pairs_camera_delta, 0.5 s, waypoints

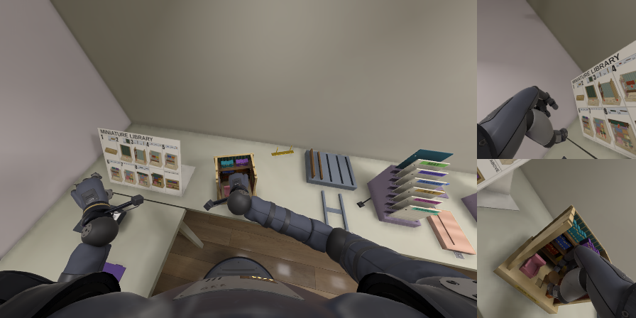R -4 129 694, 14 45 88, -19 -86 47, 14, tips 14 26 124, 15 65 125, 6 44 67, -10 41 59, -21 41 53. L -477 91 566, -45 1 89, 45 86 22, 28, tips 14 -18 124, 15 -76 126, 6 -44 74, -10 -40 66, -21 -39 60. Base. Head 0 52. Camera 722, 0 -61 -79

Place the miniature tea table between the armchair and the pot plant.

R: position x=-1 y=+7 z=+9 rotation rx=+0.6 ry=+0.6 rz=+1.8 grip=-14 thumb thumb_x=+1 thumb_y=+5 thumb_z=-1 index index_x=+1 index_y=-5 index_z=-1 middle middle_x=+0 middle_y=+0 middle_z=+0 ring ring_x=-1 ring_y=+0 ring_z=+1 little little_x=+1 little_y=-1 little_z=+1 | L: position x=+0 y=+0 z=+0 grip=-1 thumb thumb_x=+0 thumb_y=+0 thumb_z=+0 index index_x=+0 index_y=+0 index_z=+0 middle middle_x=+0 middle_y=+0 middle_z=+0 ring ring_x=+0 ring_y=+0 ring_z=+0 little little_x=+0 little_y=+0 little_z=+0 | base forward=+0 left=+0 turn_left=+0.0
